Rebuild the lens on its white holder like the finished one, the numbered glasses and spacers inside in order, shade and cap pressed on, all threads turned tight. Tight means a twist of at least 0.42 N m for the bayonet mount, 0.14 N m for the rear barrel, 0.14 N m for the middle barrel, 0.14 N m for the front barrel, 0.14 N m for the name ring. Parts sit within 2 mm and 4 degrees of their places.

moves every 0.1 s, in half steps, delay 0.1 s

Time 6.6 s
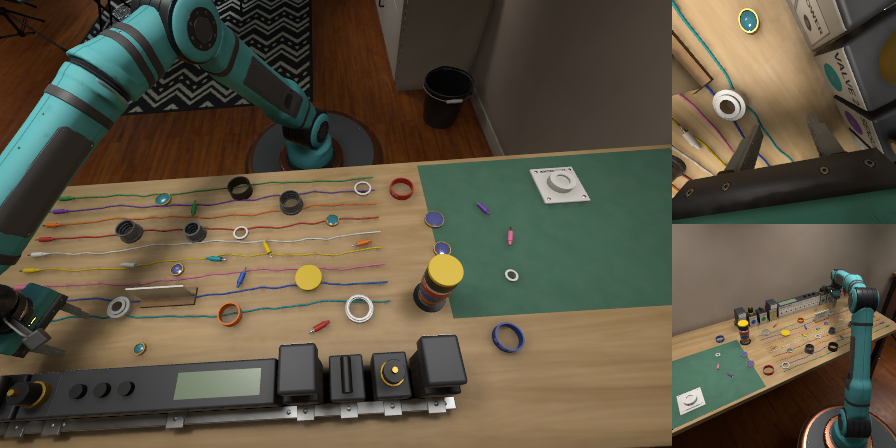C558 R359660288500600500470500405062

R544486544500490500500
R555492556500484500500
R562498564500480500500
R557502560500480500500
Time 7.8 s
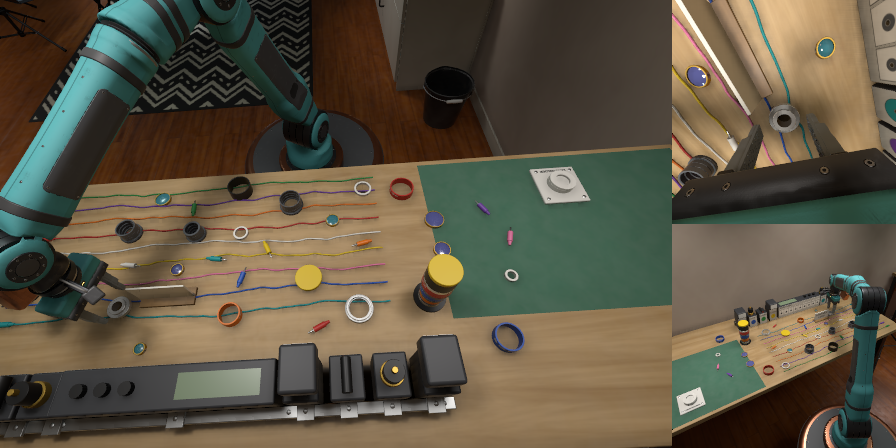C558 R374660302500600500483500401062

R502504504
R501514502
R501526502
R501534502
R503530501
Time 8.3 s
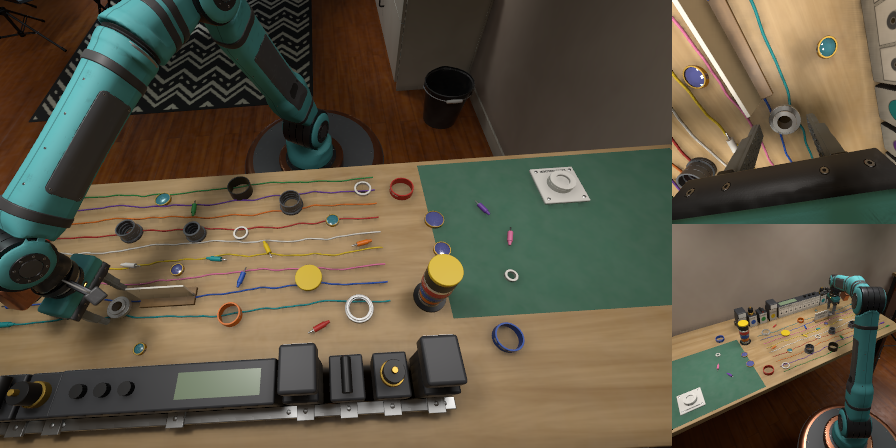C558 R374662302500600500483500401062

R503522501
R503512501
hold
R501500502
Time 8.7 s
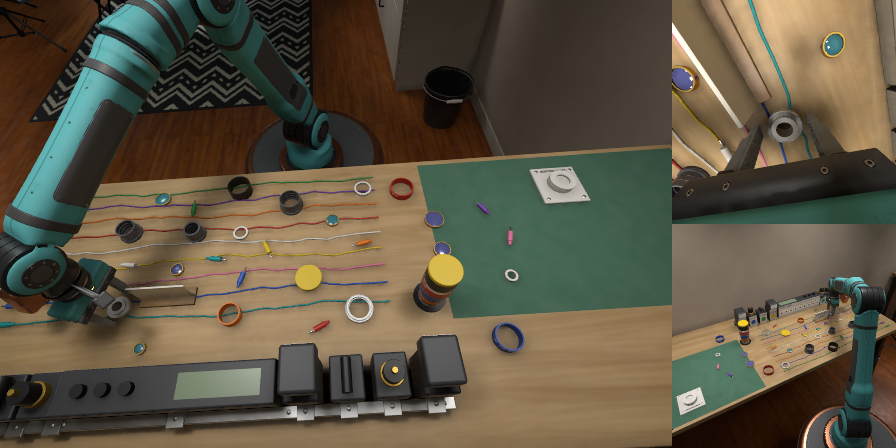C558 R374667302500600500483500401062

hold
hold
R501496502500500500460
R501496502500500500460
R501496502500500500460
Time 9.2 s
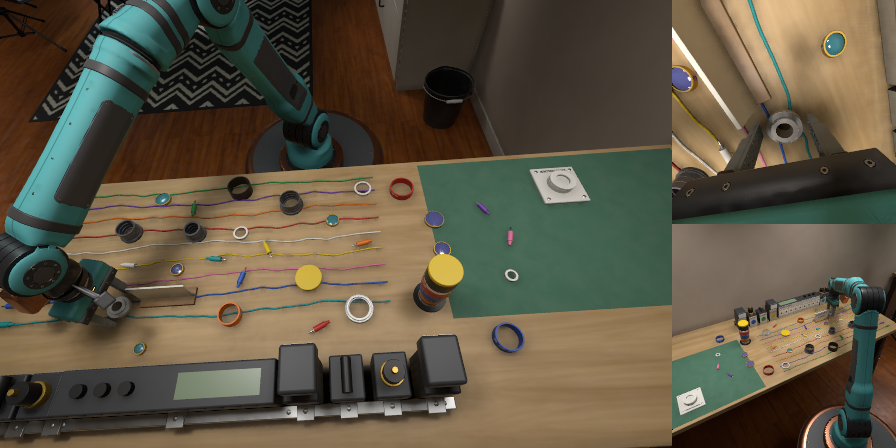C558 R374667302500600500483500401060

R501498502500500500490
R501498502498500501490
R501498502498500501490
hold
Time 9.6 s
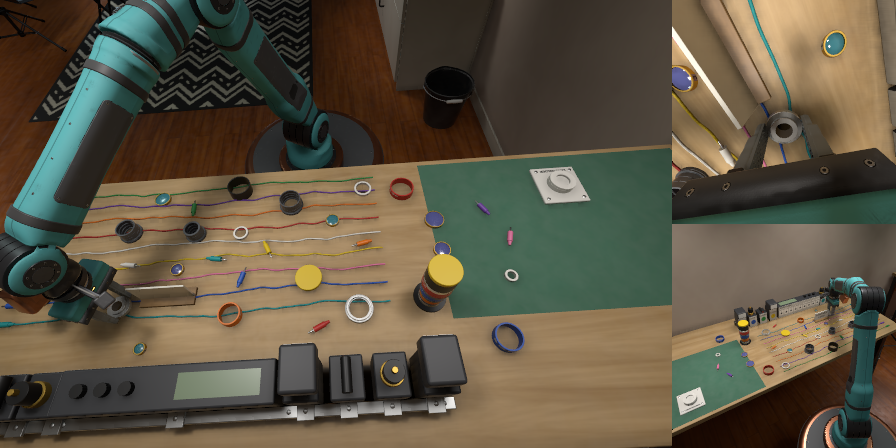C558 R374667302500600500483500401046

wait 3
R503482501
R503464501
R503426501
R501396502500498500500
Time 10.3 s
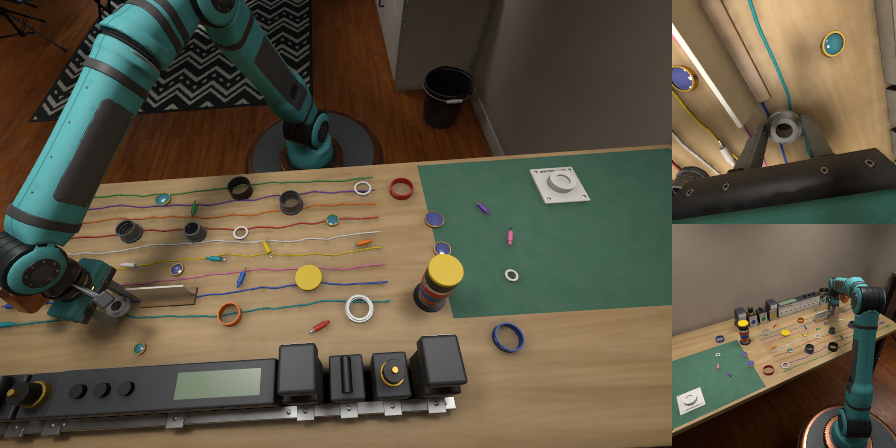C558 R374666302500600500483500401046

R504376503500492500500
R509374504500484500500
R523388508500476500500
R542410514500472500500
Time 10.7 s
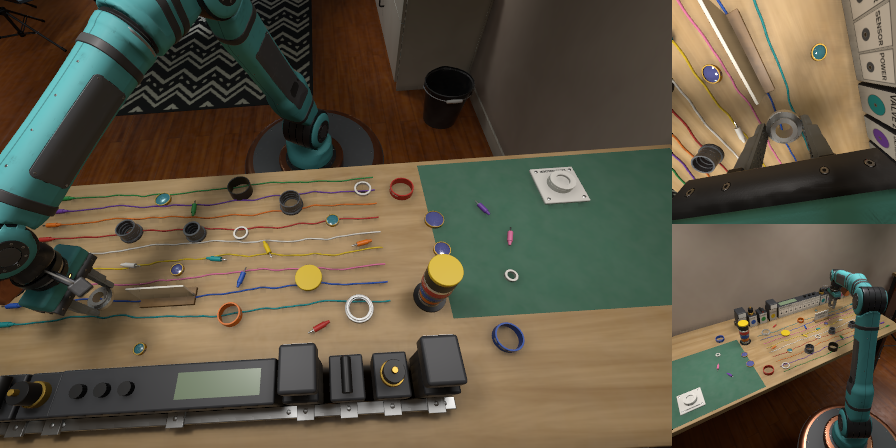C558 R374650302500600500486500401046

R569442522500466500500
R598466529500462500500
R622484537500456500500
R638496541500452500500
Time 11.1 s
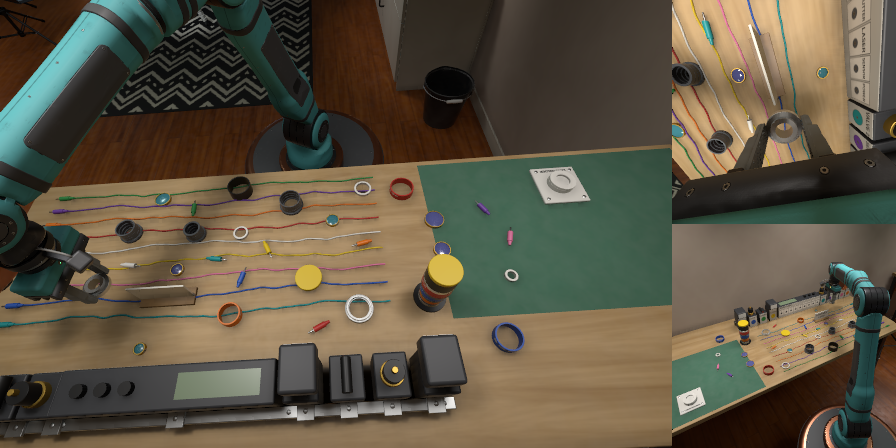C558 R382639304500600500503500400046

R647500546500448500500
R650502546500446500500
R651504548499446498500
R651504548499446498500
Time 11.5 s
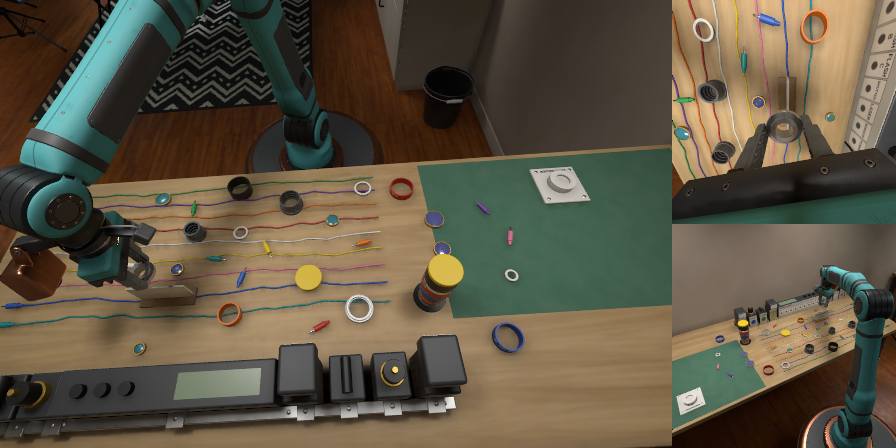C558 R403639310499600500529500404046

R653504547499446498500
R653504547500446500500
R653506547502446499500
R653506547502446499500
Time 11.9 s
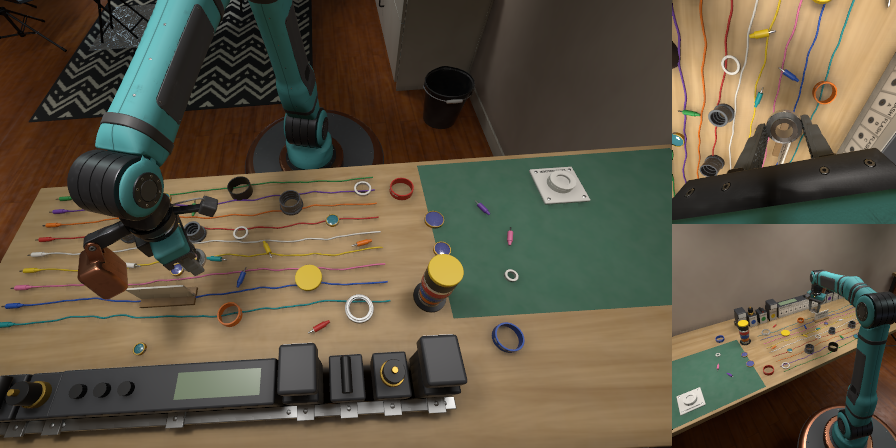C558 R426640317500600500555500416046

R652506546501446497500
R652504546499448498500
R650504546499448498500
R651504548499448498500
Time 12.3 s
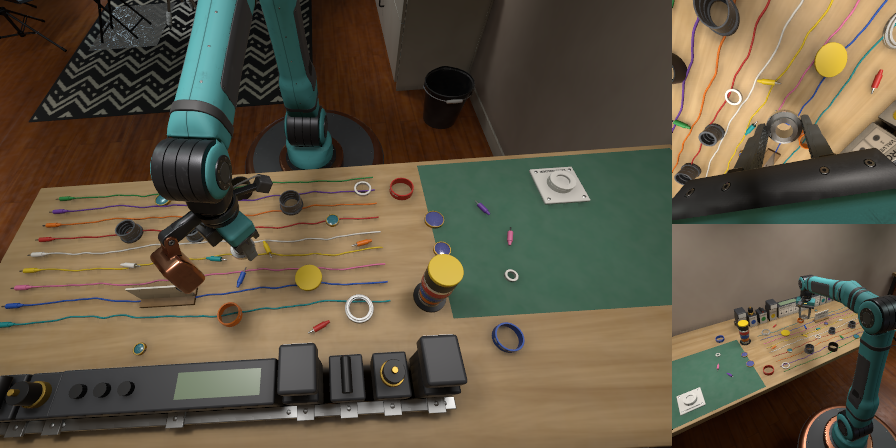C558 R449641323500600500576500435046

R651504548499446498500
R653506547501446497500
R652506546501446497500
R652506546502446499500
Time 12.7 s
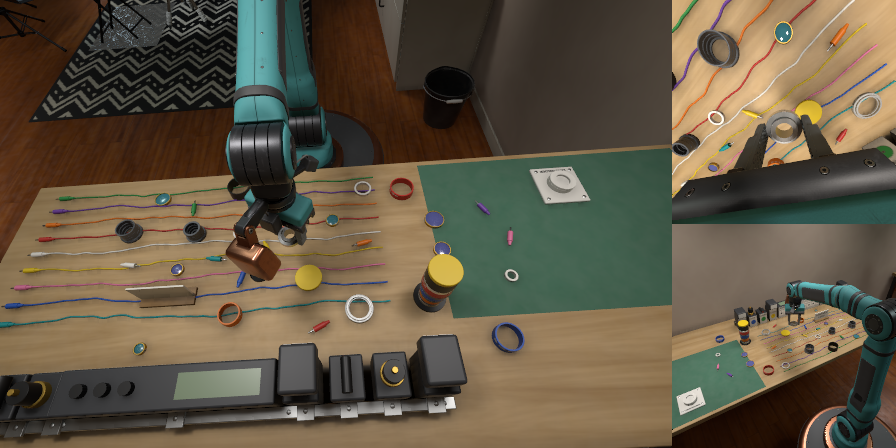C558 R472642330499600500591500459046

R650504546499446498500
R652504546499446498500
R650504546499446498500
R652506546501448497500
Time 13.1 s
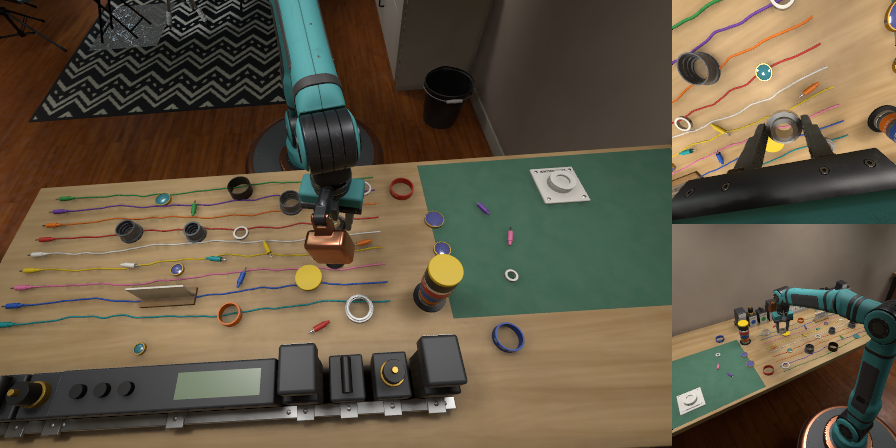C558 R495644336499600500599501486046

R652506546502448499500
R652506546502448499500
R652506546501446497500
R652506546501446497500
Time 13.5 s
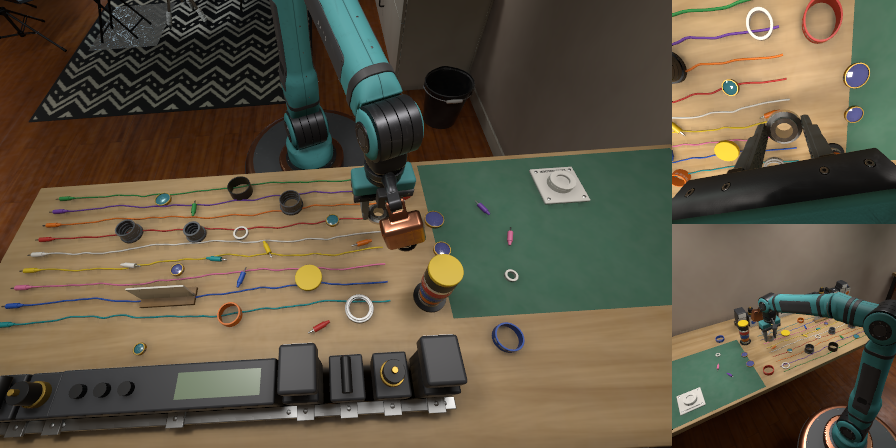C558 R518645343499600500599501514046

R650506546501446497500
R650506546499446498500
R650506546499446498500
R652506546499446498500
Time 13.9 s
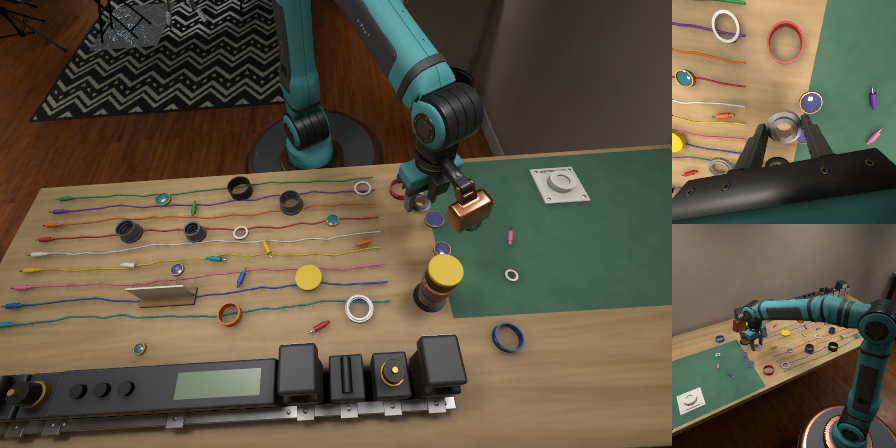C558 R541646349499600500591501542046

R652508546502446499500
R652508546502448499500
R652508546502448499500
R650508546501448497500
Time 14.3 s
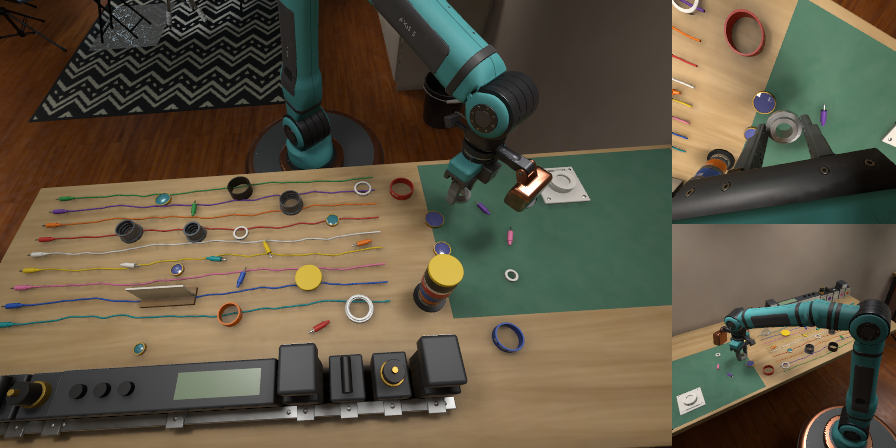C558 R564648356499600500575501566046

R650508546501446497500
R652510546501446497500
R652510546500446500500
R652510546500446500500
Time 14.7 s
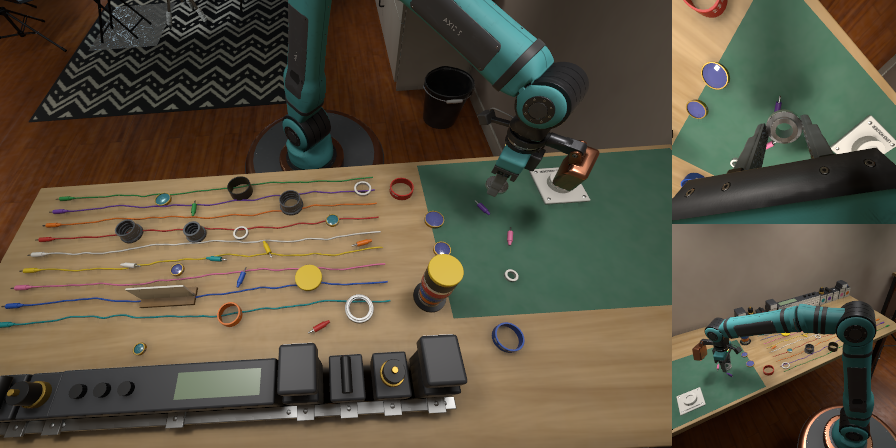C558 R586649362500600500554500584046

R652510546500446500500
R650510546501446497500
R645512545501448497500
R635514541501452497500
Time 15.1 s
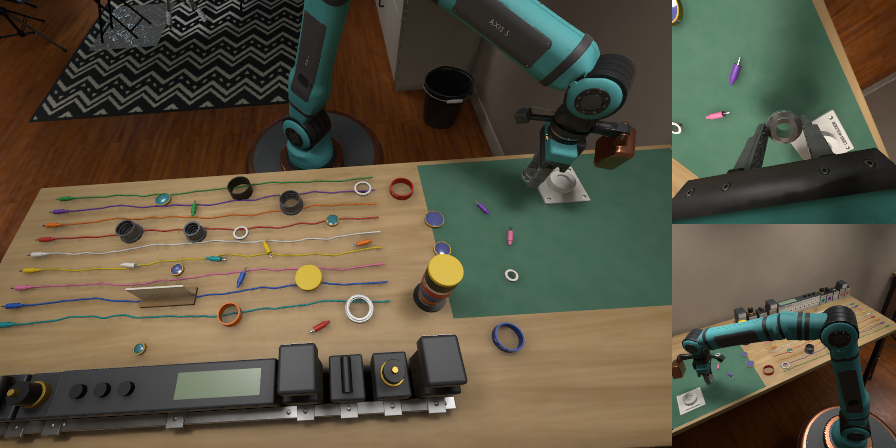C558 R609651368499600500528501596046

R614520534501460497500
R589528527502470499500
R558532519500480500500
R532528512500490500500
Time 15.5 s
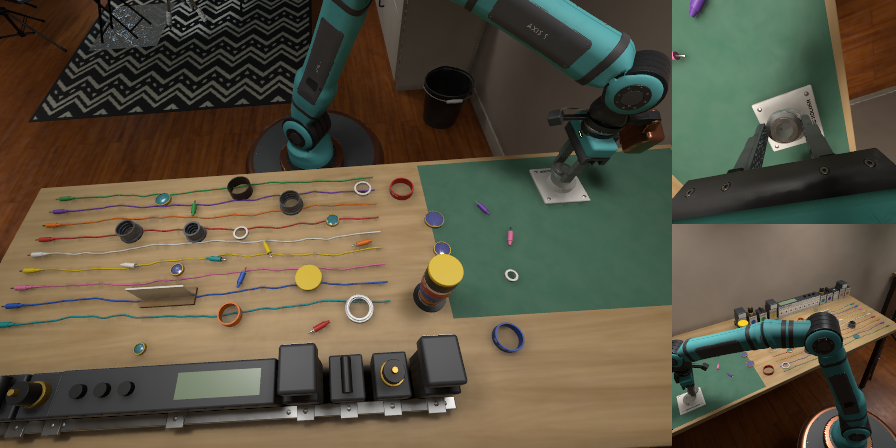C558 R630655374500600500504500600046

R514520506
hold
hold
hold
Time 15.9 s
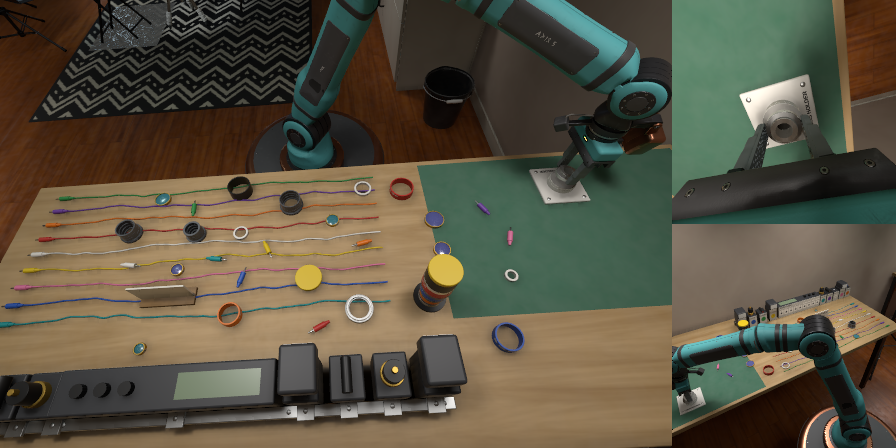C558 R632658375500600500501500600046

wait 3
R496496502
R494496501
hold
hold
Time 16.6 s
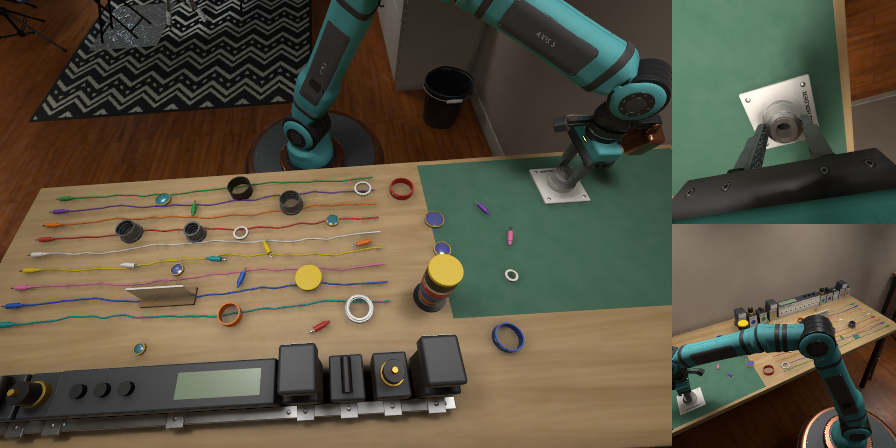C558 R632659375500600500501500600046

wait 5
R500500500
R502504499
R502512499
R502514499
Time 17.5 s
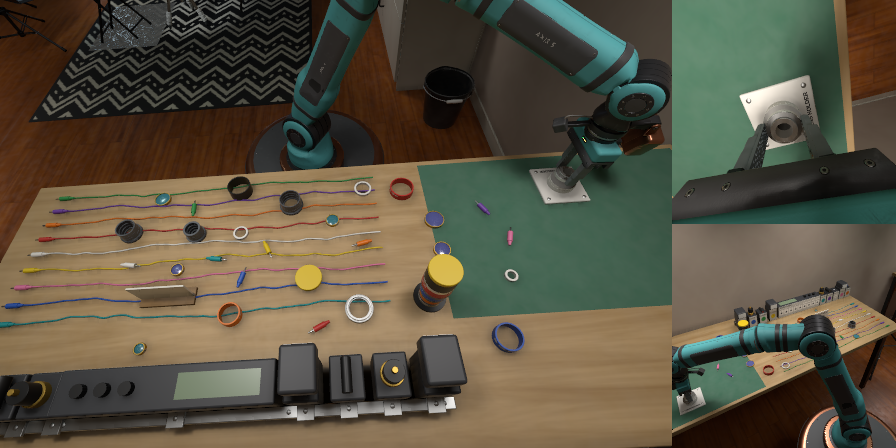C558 R632659375500600500501500600046

R500514500
R500510500500506500500
R498506501500536500500
R499506503500570500500
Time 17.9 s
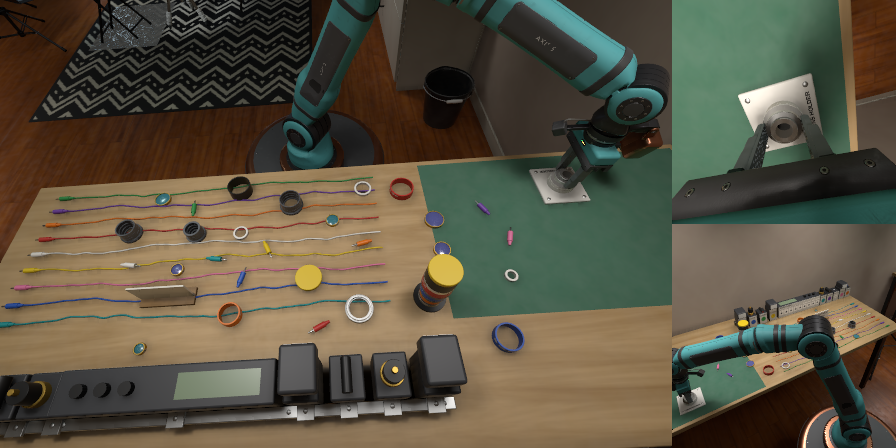C558 R633661374500600500502500600046

R497502504500598500500
R497498504500612500500
R497496504500618500500
R497496504500620500500
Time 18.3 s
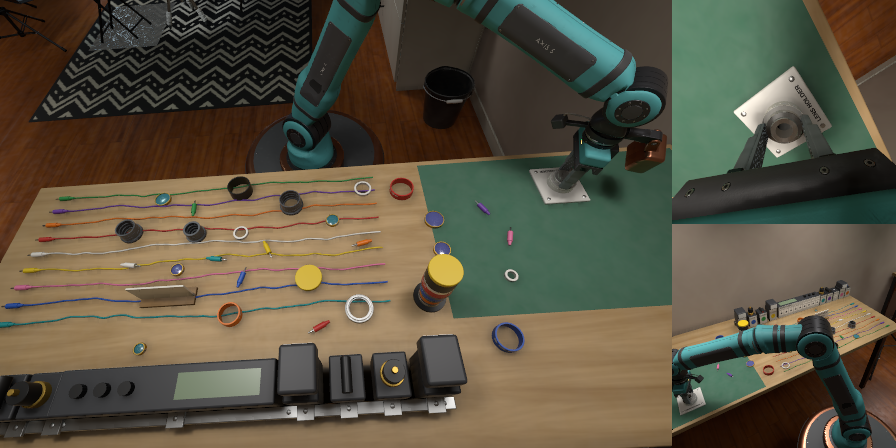C558 R633662374500600500542500591046

R497496504500622500500
R497496504500616500500
R497496504500586500500
R496496502500552500500
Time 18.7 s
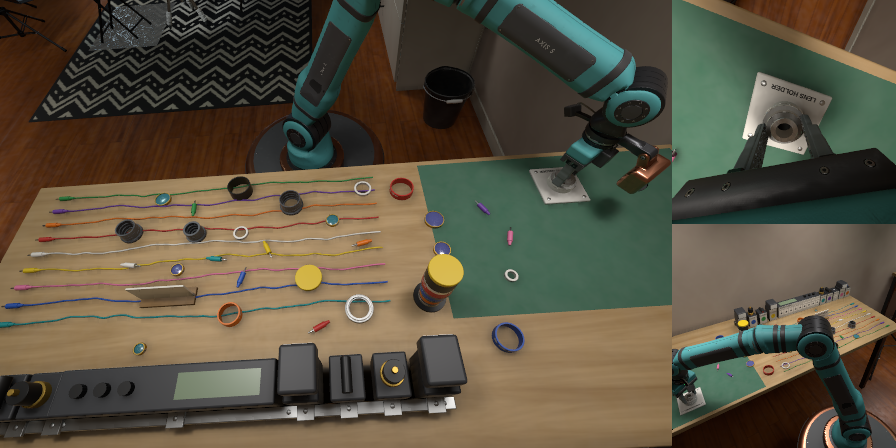C558 R633662374500600500587500549046

hold
hold
R498496501
R498496501498508501500
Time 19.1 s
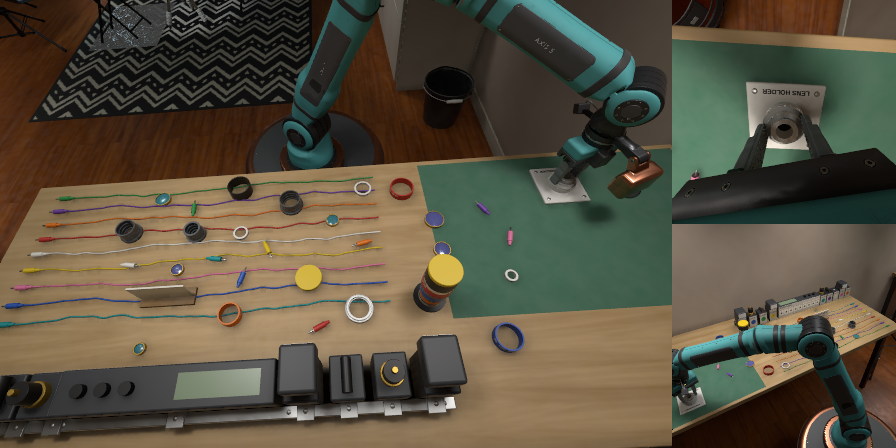C558 R633662375500600500595500531047

hold
hold
hold
R498496501500506500510
hold
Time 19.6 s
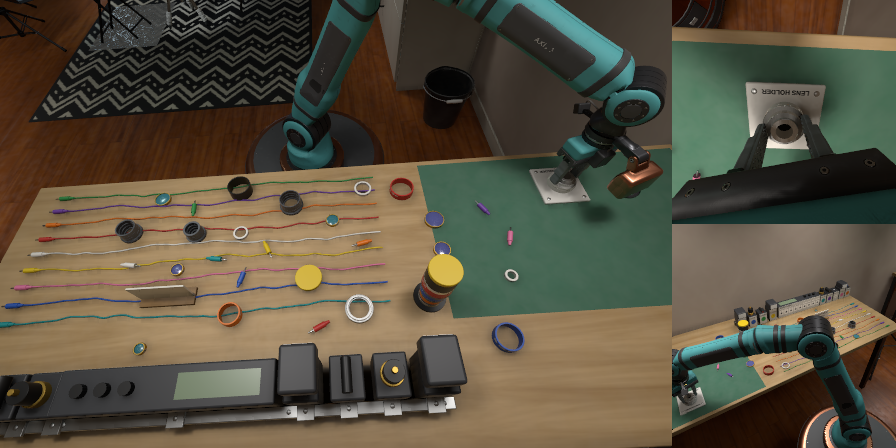C558 R633662375500600500595500530047

hold
hold
hold
hold
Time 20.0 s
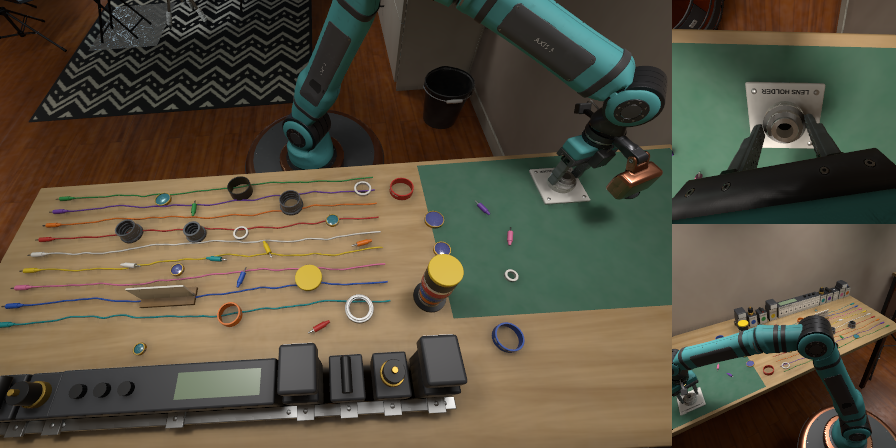C558 R633662375500600500596500528057

R498482501
R496466502
R496436500500498500500
R491414500500496500500
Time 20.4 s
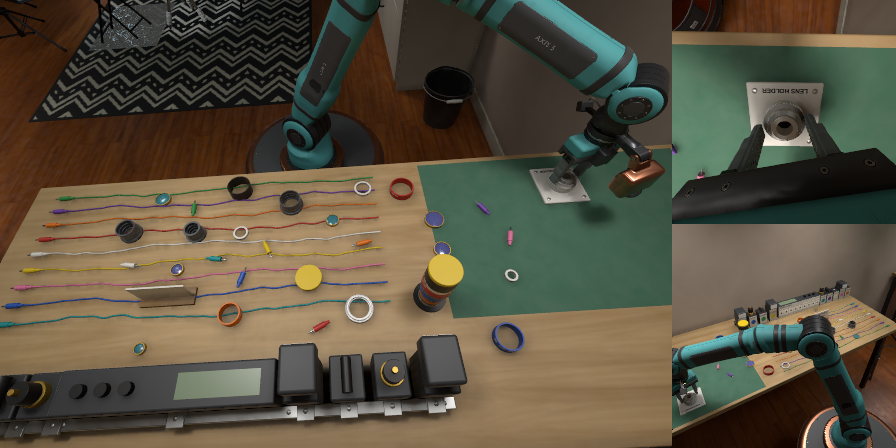C558 R633660375500600500596500528057

R478408498500490500500
R460418497500484500500
R431442494500476500500
R404464490500470500500
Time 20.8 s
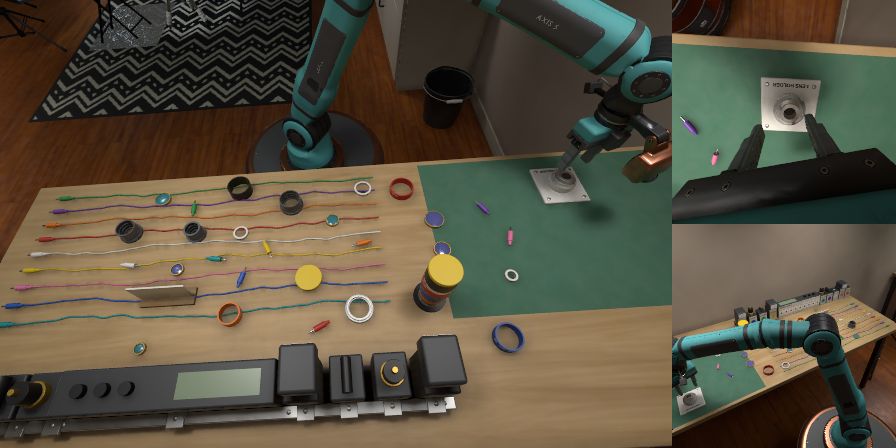C558 R630647374500600500594500533057

R379482486500464500500
R362494484500462500500
R349498481500460500500
R345502481498458501500
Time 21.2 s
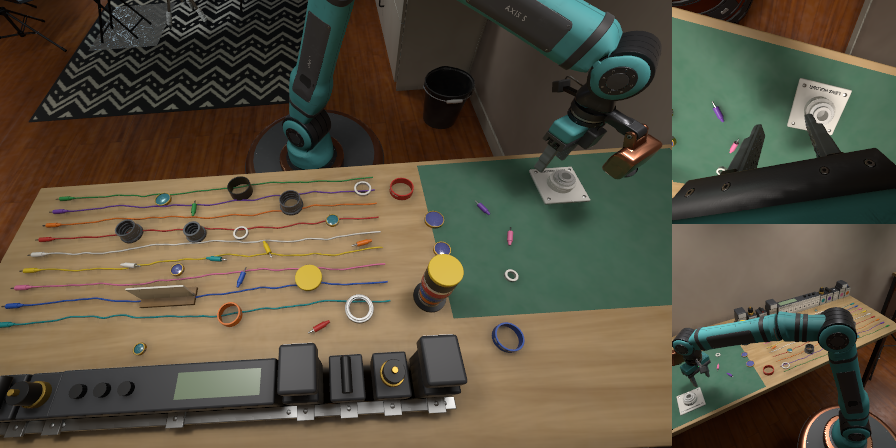C558 R609645372500600500586500552057

R345502481498458501500
R345502481498458501500
R345502481500458500500
R345502481500458500500
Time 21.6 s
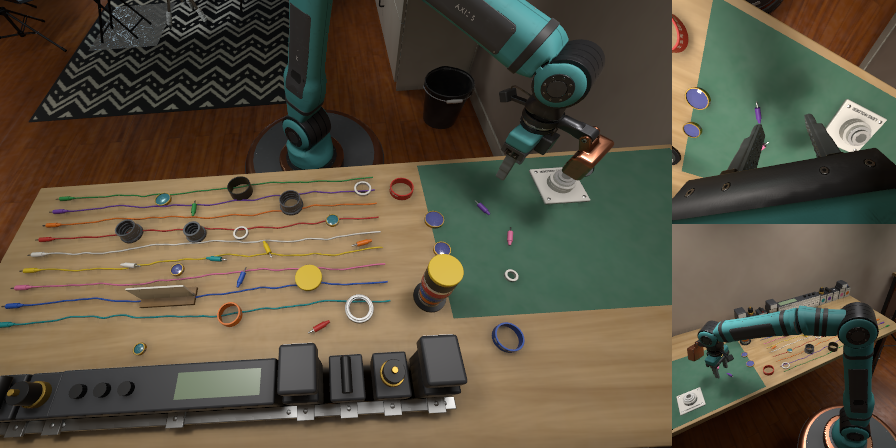C558 R589645369500600500574500567057

R345502481500458500500
R345502481498458501500
R345502481498458501500
R345502481498458501500
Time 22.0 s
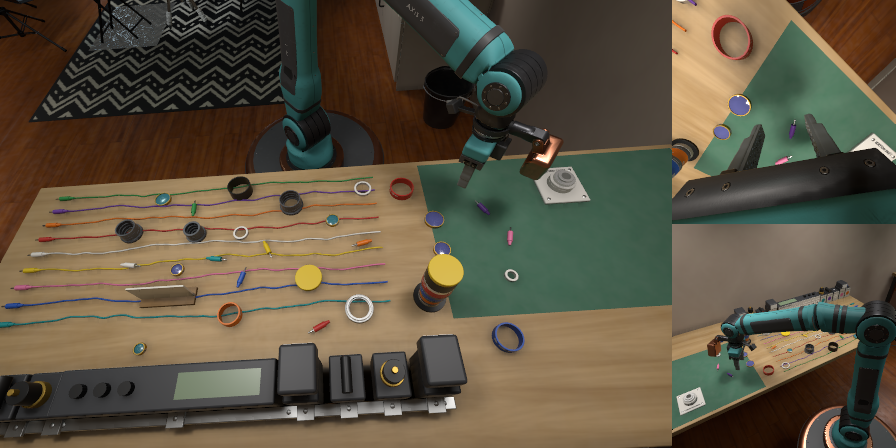C558 R565646366501600500557500582057

R345502481501458502500
R345504481501458502500
R345504481501458502500
R345504481498458501500
